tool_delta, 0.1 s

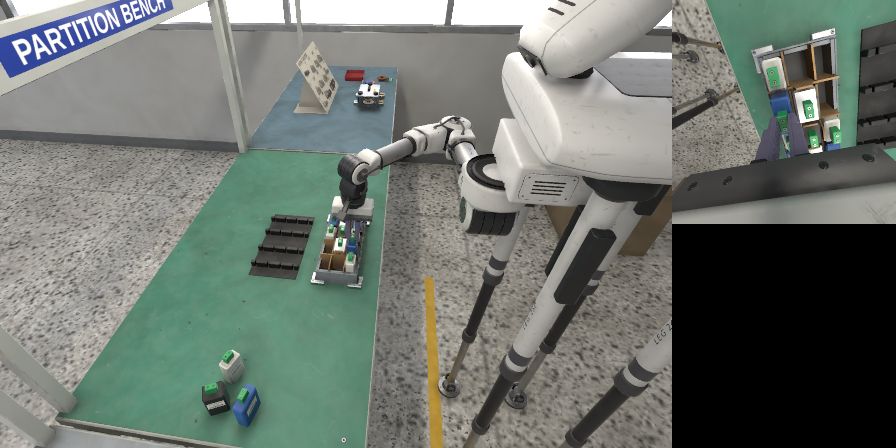R 32 731 816, 0 100 0, -99 0 15, 12. Base. Camera 852, -2 64 76, 100 2 0

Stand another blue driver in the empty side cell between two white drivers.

R500500519500500500488
